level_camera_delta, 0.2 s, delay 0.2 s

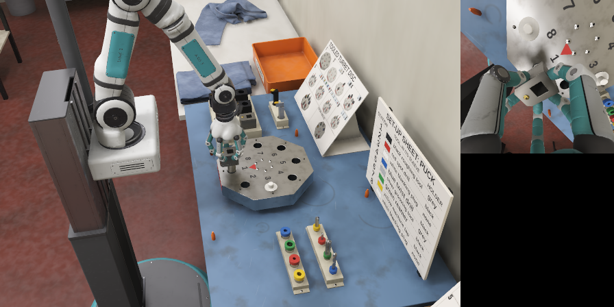R -73 1029 1239, 0 100 1, 15 1 -99, 42, tips 0 -33 146, 37 -12 146, 15 23 145, -15 23 146, -36 -12 145. Base. Camera 1192, -4 64 77, 100 6 0

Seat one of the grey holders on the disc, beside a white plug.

R500506500500500500485t500522490i472509487m499476489r500475488l529510485
